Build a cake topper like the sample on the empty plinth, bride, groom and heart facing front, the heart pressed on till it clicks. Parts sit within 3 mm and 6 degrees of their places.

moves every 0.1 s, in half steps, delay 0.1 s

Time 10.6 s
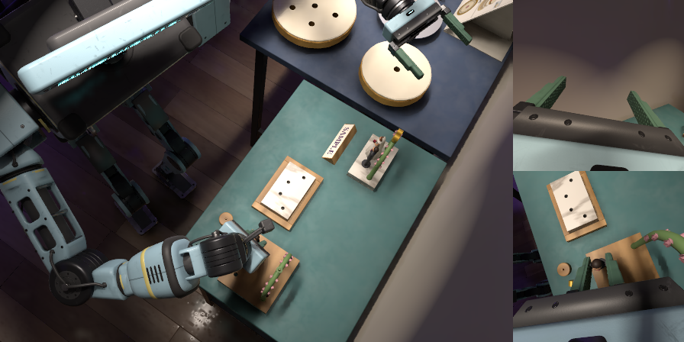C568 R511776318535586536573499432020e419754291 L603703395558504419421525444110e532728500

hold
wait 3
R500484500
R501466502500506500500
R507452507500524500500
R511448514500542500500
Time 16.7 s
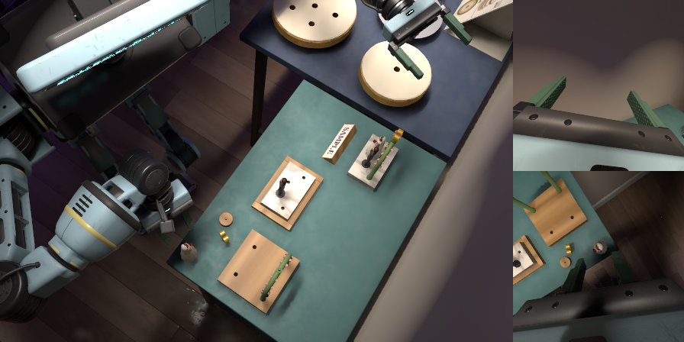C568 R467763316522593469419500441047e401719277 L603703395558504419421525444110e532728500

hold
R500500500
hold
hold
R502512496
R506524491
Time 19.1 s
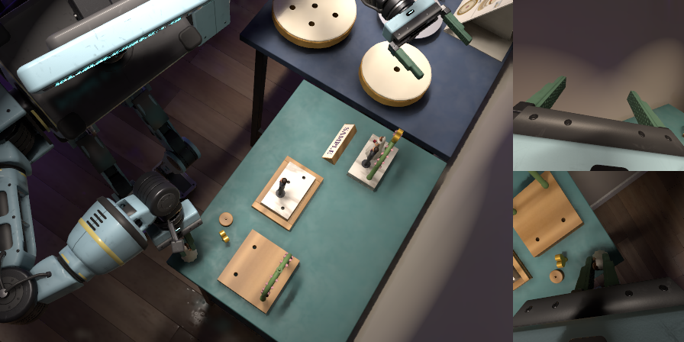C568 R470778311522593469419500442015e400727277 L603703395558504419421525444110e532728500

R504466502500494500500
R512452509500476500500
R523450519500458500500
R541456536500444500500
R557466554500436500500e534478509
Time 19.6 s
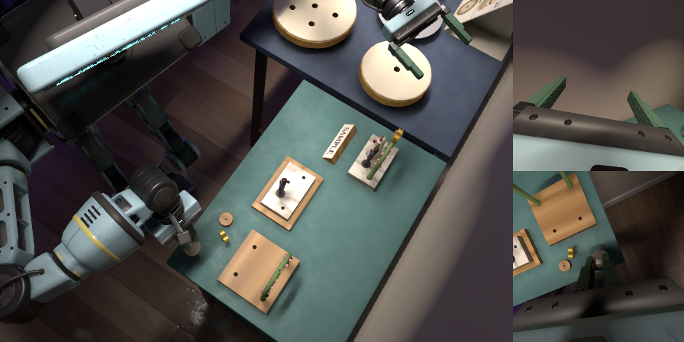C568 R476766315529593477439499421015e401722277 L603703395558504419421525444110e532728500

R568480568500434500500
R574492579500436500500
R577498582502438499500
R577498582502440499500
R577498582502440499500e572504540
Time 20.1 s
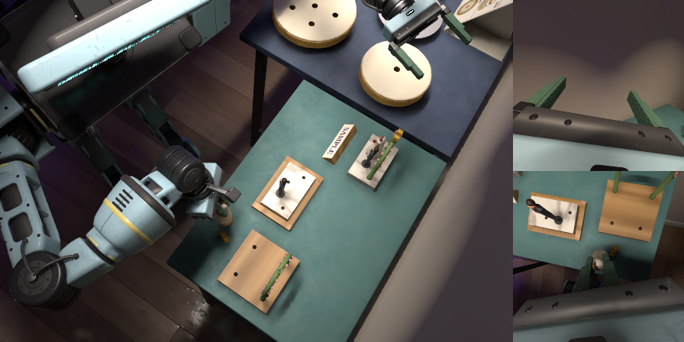C568 R496764336537593497495499400015e419721285 L603703395558505419421525444110e532728500

R577500582502442499500e574504548
R576500580500444500500e572506552
R577500579500444500500e572506559
R577500572502448499500e567508562
R576502559502454499500
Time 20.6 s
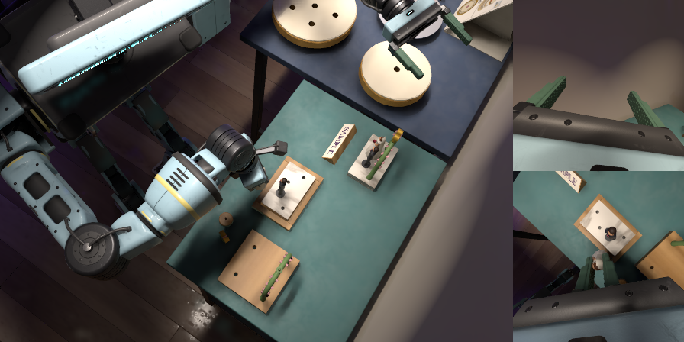C568 R519764360531593519551500414015e439722300 L603703395558504419421525444110e532728500

R570510525500468500500
R562516494499484498500
R545518482
R526520484502500499500
R513514490
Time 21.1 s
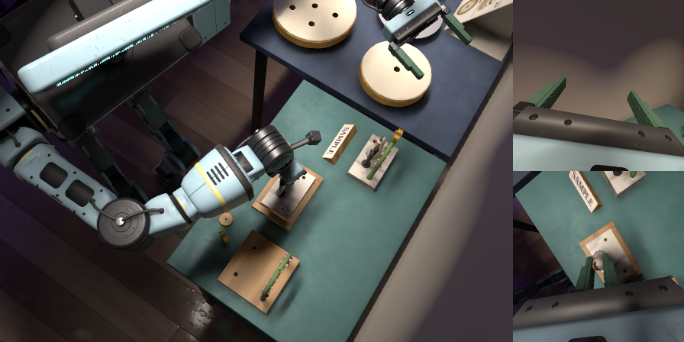C568 R531767360529593522560500420015e447725310 L603703395558505419421525444110e532728500

R506508494
hold
hold
hold
R498506501499500498500
R498512504
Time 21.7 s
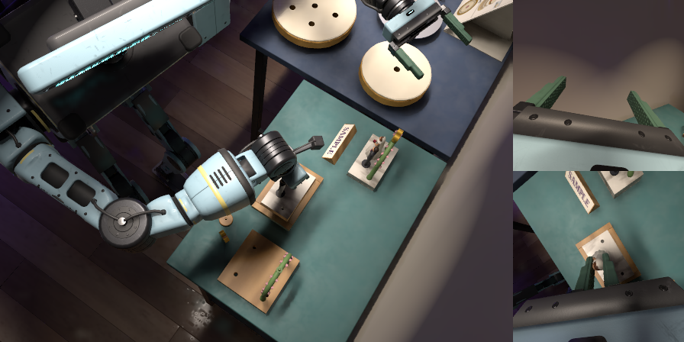C568 R532769359530593522560500420015e447726310 L603703395558504419421525444110e532728500

R498514504499500498500
R498510501
R500510500
R500512500
R500514500
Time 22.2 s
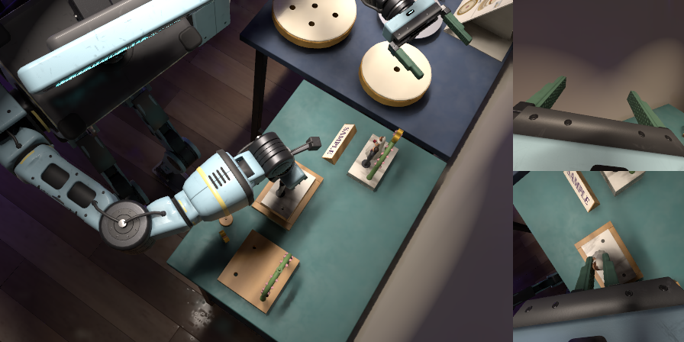C568 R531772360531593522560499420015e447728310 L603703395558504419421525444110e532728500

R500514500
hold
R499504498
hold
hold
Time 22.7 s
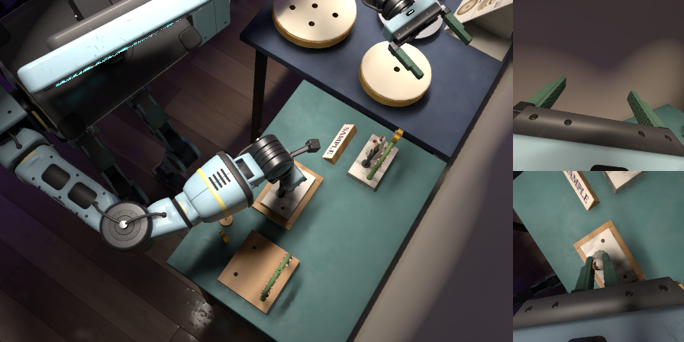C568 R531774360531593522560499420015e447729310 L603703395558504419421525444110e532728500

R500502500498500501515
R500502500498500501513
hold
hold
hold
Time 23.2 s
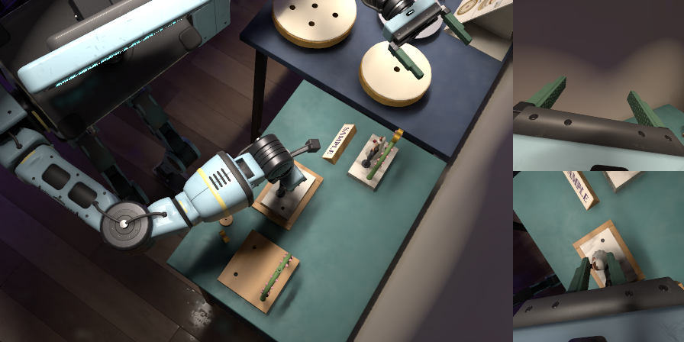C568 R531775359531593521560499420028e447729310 L603703395558504419421525444110e532728500

hold
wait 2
R495484496
R489464490
R480440482
R473426472502498499500
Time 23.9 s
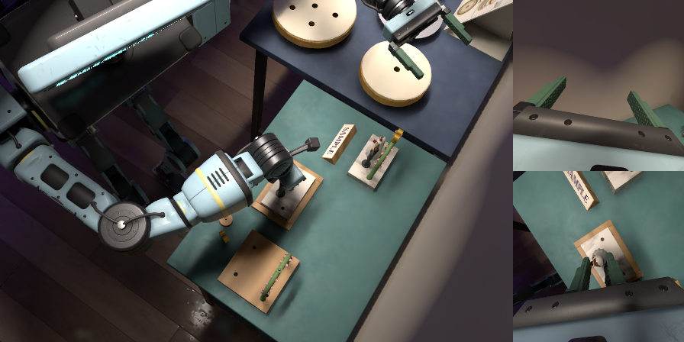C568 R529767357531593521560498420028e445725307 L603703395558504419421525445110e532728500

R475434448503494498500
R480452423503488498500
R483466407505486497500
R485474403507486496500
R486480401507484496500
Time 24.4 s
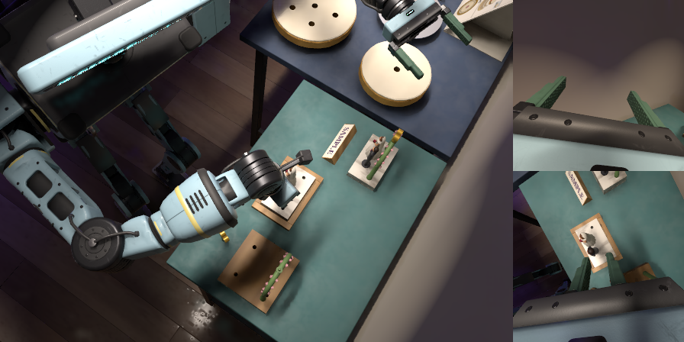C568 R523754336531591528568499426028e435722296 L603703395558504419421525445110e532728500

R486480401504484495504
R486480401504484495500
R487478402506484494503
R488478401506486494500
R487480402504486495504
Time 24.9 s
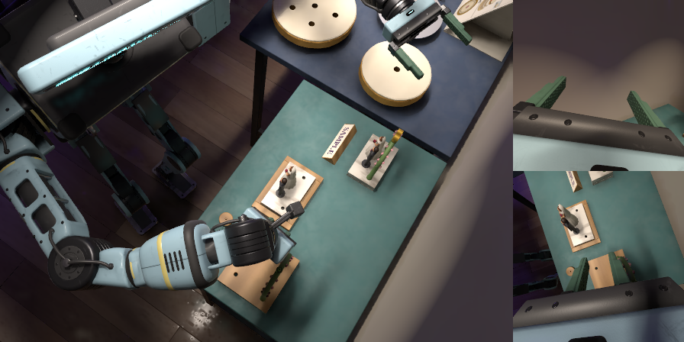C568 R520749312531588537577499436035e428722291 L603703395558504419421525444110e532728500

R489484406504486495500
R492492418504486495500
R499508453502490496500
R507520489
R507518503
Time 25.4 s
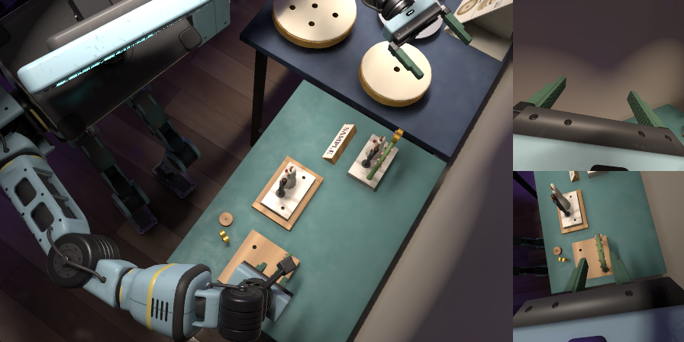C568 R518748292530585543584499446039e431720293 L603703395558505419421525444110e532728500

R504510502
hold
hold
hold
R504514507501500502500
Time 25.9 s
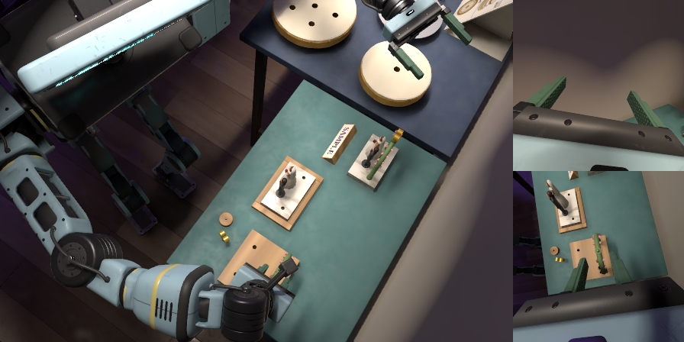C568 R519750293530585543584499445039e431721293 L603703395558504419421525444110e532728500

R508528514
R513536518
R514536519
R513534518
R508528514
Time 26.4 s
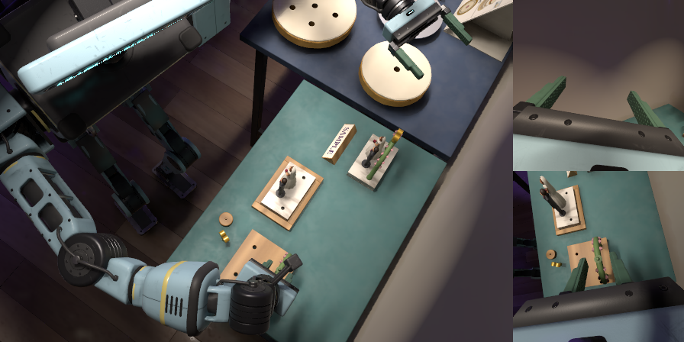C568 R522758297529585543584500445039e433725294 L603703395558504419421525444110e532728500

R505514509
hold
R500500500
R499500498500500500461
hold
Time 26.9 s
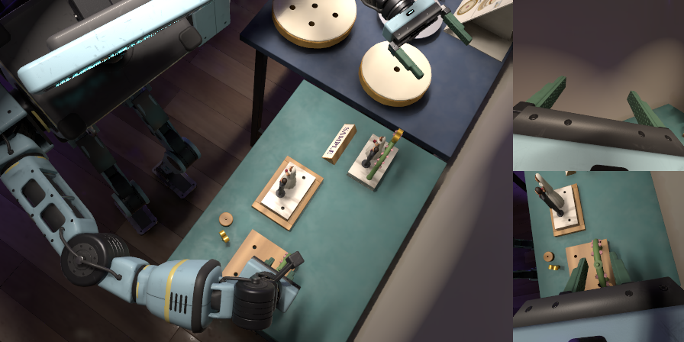C568 R522760298529585543584499445030e433727295 L603703395558504419421525444110e532728500

R500500500
hold
hold
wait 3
R500486500
R501470502
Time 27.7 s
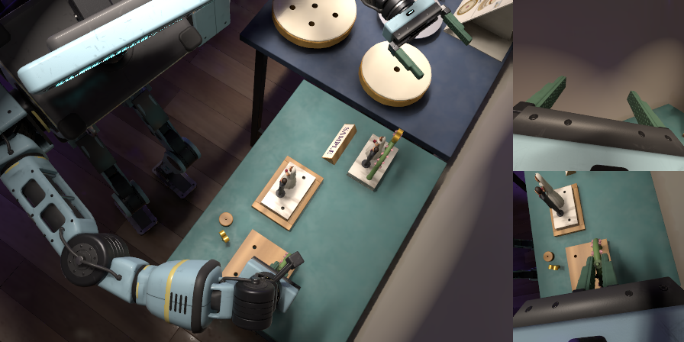C568 R522760298529585543584499445012e433726295 L603703395558504419421525444110e532728500

R504452514
R506444529
R511454556
R517472581
R520488593
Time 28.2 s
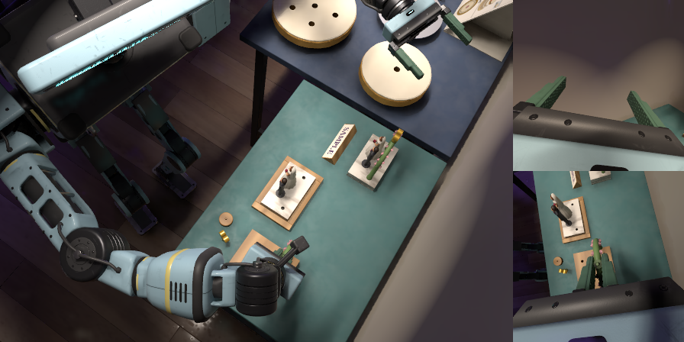C568 R524748307529585543584499445012e435721296 L603703395558504419421525444110e532728500

R521496595
R521500595
R522498597
R521498595
R520500593
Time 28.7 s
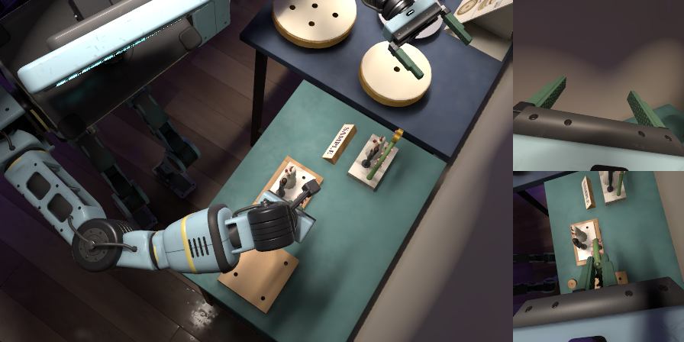C568 R530747334529585543584499445012e441721303 L603703395558504419421525444110e532728500

R520506589
R518512578
R511520548
R504524518
R502516503
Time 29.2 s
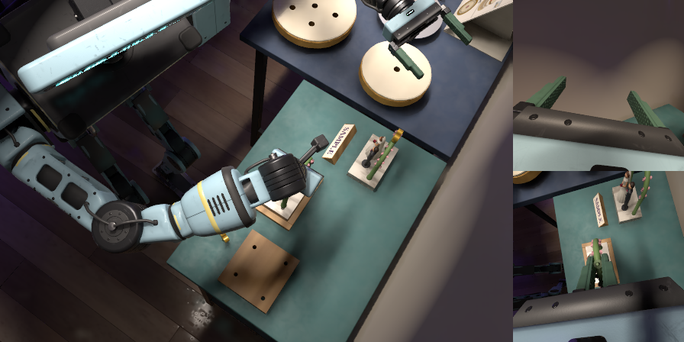C568 R534750353529585543584499445012e446723309 L603703395558504419421525444110e532728500

R500508500
hold
hold
hold
R498506501
R498512501
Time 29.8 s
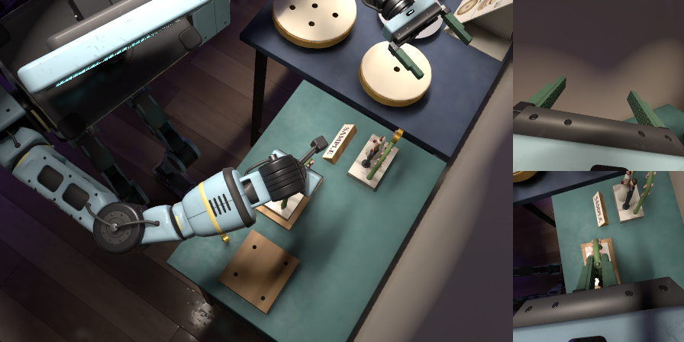C568 R535752353529585543584499445012e446724309 L603703395558504419421525444110e532728500

R498512501
R500510500
R500512500
R500514500
R500512500
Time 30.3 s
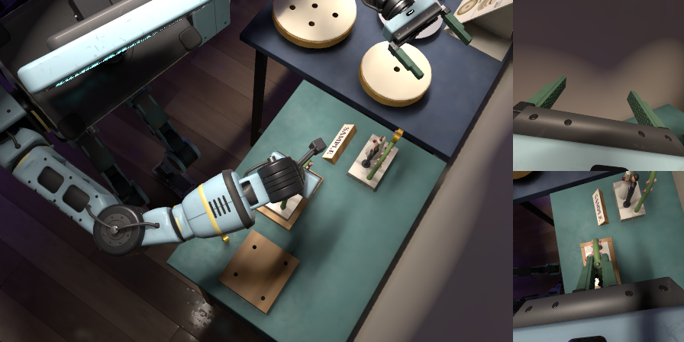C568 R534756353529585543584499445012e446726308 L603703395558504419421525444110e532728500

R500512500
R500508500
R500504500
hold
hold
R500502500500500500514
